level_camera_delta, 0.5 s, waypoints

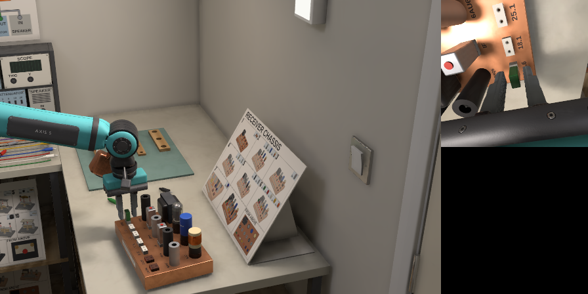R -254 874 1445, 0 100 0, -91 0 -40, 26. Base. Camera 948, 0 42 91, 100 0 0

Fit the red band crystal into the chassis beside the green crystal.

R476474565500501500500 B500500500
